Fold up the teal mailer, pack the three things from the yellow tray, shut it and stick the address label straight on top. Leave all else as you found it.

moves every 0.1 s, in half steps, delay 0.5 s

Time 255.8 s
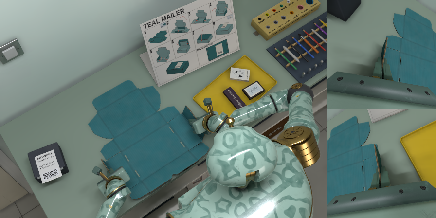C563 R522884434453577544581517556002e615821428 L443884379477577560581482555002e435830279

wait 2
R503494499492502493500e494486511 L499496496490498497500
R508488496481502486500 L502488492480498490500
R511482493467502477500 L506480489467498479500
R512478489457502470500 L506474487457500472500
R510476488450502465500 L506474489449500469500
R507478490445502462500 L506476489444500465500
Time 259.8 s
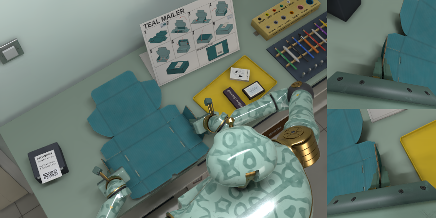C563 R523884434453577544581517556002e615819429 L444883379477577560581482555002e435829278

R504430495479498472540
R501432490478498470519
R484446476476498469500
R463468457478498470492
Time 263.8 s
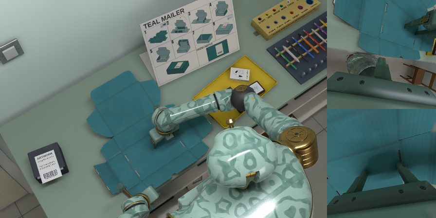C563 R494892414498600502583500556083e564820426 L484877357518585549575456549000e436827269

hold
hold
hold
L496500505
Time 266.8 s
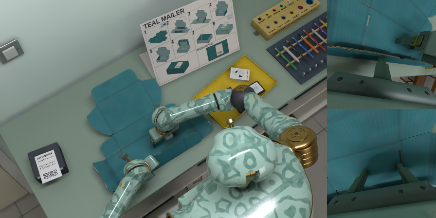C563 R494892415498600503584500554083e564820426 L482881383515589542576462553000e440838296

L431518447503496511500
L453512464502498507500
L476508484
L490502497499500502500
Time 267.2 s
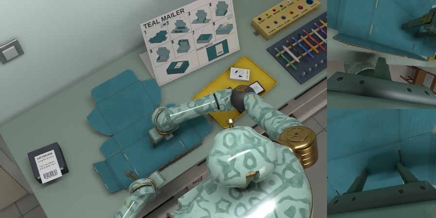C563 R494892415498600503584500555083e564820426 L485882368515588545575460553000e439836282

hold
L500500500
hold
L496504505
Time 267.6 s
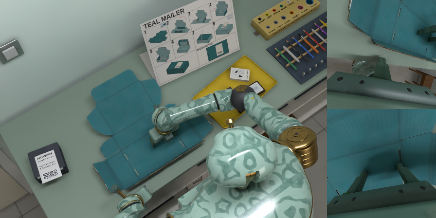C563 R494892415498600503584500555083e564820426 L472885357508588547577465554000e435825268

L476516530
L457528556500502500500
L452516571
L460496573498502499500
L485486575493504496500
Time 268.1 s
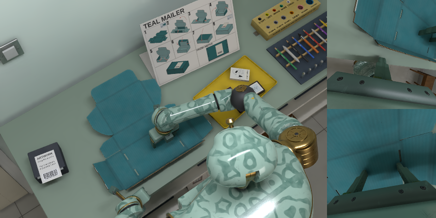C563 R494892415498600503584500555083e564820426 L471885356507588547577465554000e435824267

L505486577486506491500
L519488571480508485500
L528490557474510481500
L542494532473512481500
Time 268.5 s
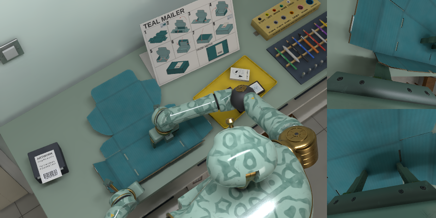C563 R494892415498600503583500555083e564820426 L464889366507588547578465553000e434827274

L557498512476512484500
L573502494485508489500
L569504486
L512502495500500500500
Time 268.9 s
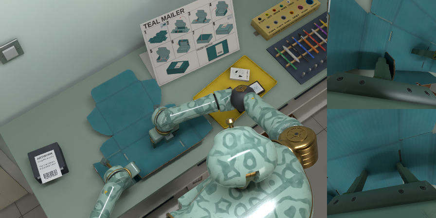C563 R494892415498600503583500555083e564820426 L464887381515591538578466553000e433831291

L444498510507496504500
L418498508517492512500
L428498496522490515500
L439494487521494513500
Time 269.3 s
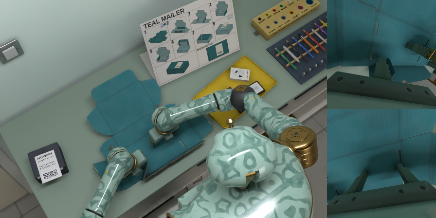C563 R494892415498600503583500555083e564820426 L475886384527594521578466553000e435832305

L442488490515500507500
L436486517514506502500
L423484551514508502500
L415486563512508502500
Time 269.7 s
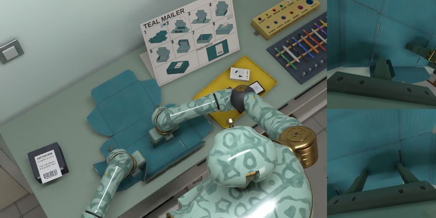C563 R494892415498600503583500555083e564820426 L470886384524594526578466553000e434831301

L411488562508508501500
L406496552506504500500
L408504546
L425522537
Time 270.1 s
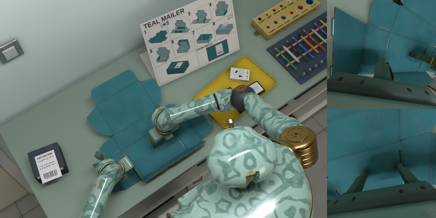C563 R494892415498600503583500555083e564820426 L457884384518591538579464549000e431828293

L448534532
L473530519
L489516509
L497508503
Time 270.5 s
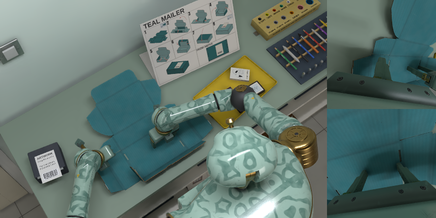C563 R494892415498600503583500555083e564820426 L438882396520588543582461542000e430826301

hold
hold
hold
hold
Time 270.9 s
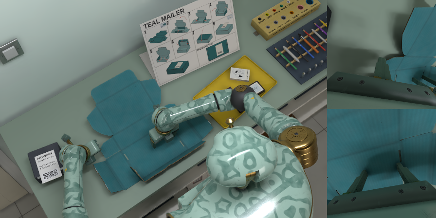C563 R494892415498600503583500555083e564820426 L427887403520588544582461542000e432827309

hold
hold
L500502500
hold
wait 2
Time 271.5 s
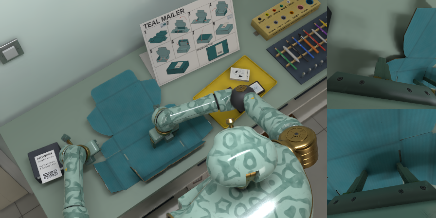C563 R494892415498600503583500555083e564820426 L426888403519588544582461542000e432827310

L506512502501500498500
L511522504
L517518507501500498500
L515504511
L515492507503502497500
L512482502504502493500
L519476500507504490500
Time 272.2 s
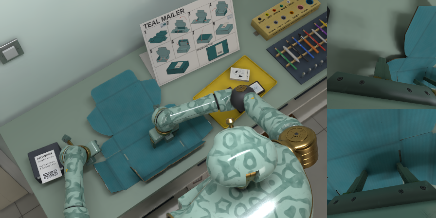C563 R494892415498600503583500555083e564820426 L427889403520588544582460542000e432827309

L527474502509504486500
L537472508510506482500
L548472513512506483500
L550474516507504492500
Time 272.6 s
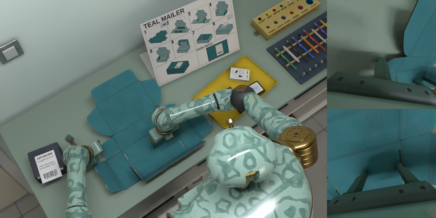C563 R494892415498600503583500555083e564820426 L430889404521587545581459541000e433828310

L550476514499500502500
R505524497 L556486514494498506500
L560500511493496508500
L558516514493496508500
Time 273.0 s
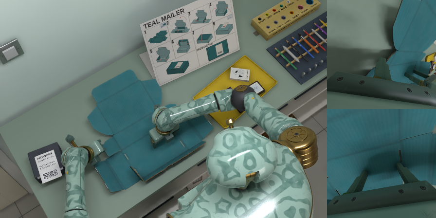C563 R494891415498600503584500555083e565820426 L435884404531581549578449536000e432828307

L555528519493498508500
L551532531493498508500
L545530537493496508500
L531526535496498507500
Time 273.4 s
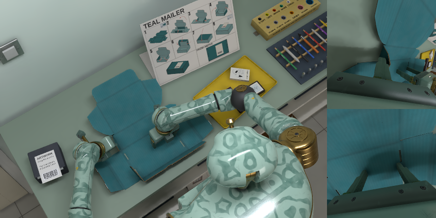C563 R494892415498600503584500555083e565820426 L447880407530582549579450536000e433828307

L514524523
L497504501
L485482483501500496500
L463468465504502493500
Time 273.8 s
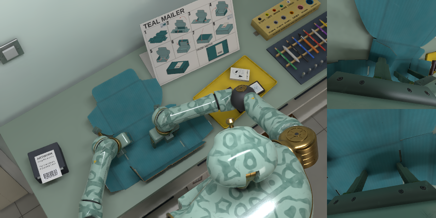C563 R494892415498600503584500555083e565820426 L458885411523586546581457540000e437832313

L444462457507504490500
L432462462508504488500
L426462470508504488500
L436456465
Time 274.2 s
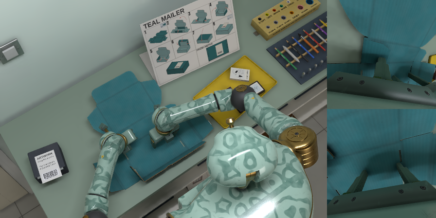C563 R494892415498600503584500555083e565820426 L460887414521587545581459541000e440833319

L449452450501502496512
L464460434494498498500
L474474423489494501520
L484492413482490503500
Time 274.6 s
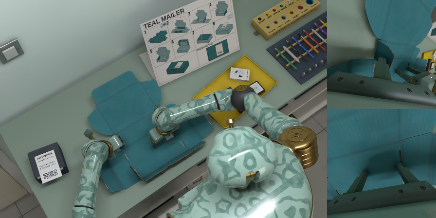C563 R494892415498600503584500555083e565820426 L449879406528583549579451537000e433829308

L489506410478488503510
L494522420480490504500
L497534438484494503500
L501550463491496501500
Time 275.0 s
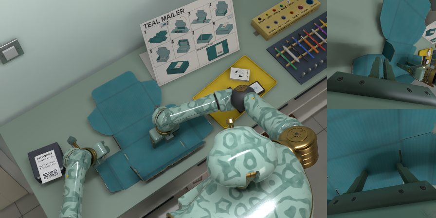C563 R494892415498600503584500555083e565820426 L439870394530582548578450538027e427822298

L504554482
L504540493
L501520498
hold
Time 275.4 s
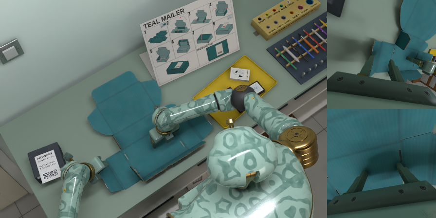C563 R494892415498600503584500555083e565820426 L437872377524589539576458550042e424816284

hold
hold
L511500512500502500500
L521500521500502500495
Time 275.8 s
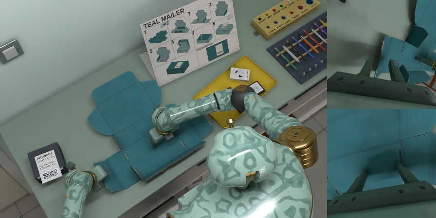C563 R494892415498600503584500555083e565820426 L437881373523590537575459552042e426817281

L522494522497502501500
L516490516497500503495
L515492511496500507500
L515500511492500512495
L517512514486500519500
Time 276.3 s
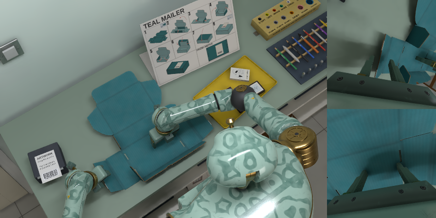C563 R494892415498600503583500555083e565820426 L438881373523590537576459551042e426818282

L517522514482500524495
L510524509484500524500
L503520503488500519495
L498512499493500510500
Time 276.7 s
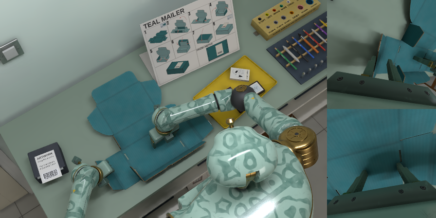C563 R494892415498600503583500555083e565820426 L442879377521591535577462552032e426819286

L497504501497500503495
hold
L499500502500500500497
hold
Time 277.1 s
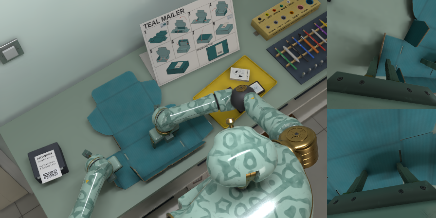C563 R494892415498600503583500555083e565820426 L445883379506597525582480554022e427822295

L499502502500500500497
hold
L499502502500500500497
hold
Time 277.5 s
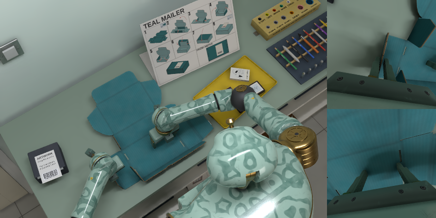C563 R494892415498600503583500555083e565820426 L445884379502598522582486555013e428823297

hold
L501500503501500498505
hold
L501496503499500502500
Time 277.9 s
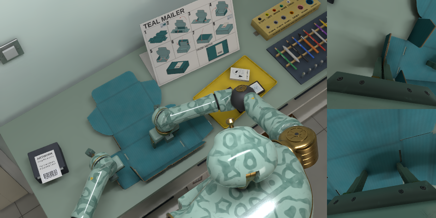C563 R494892415498600503583500555083e565820426 L445884379502598522583486555003e428823297

L503488503497500503500
L506476506496500505500
L512466510496500505500
L519458514496500507500
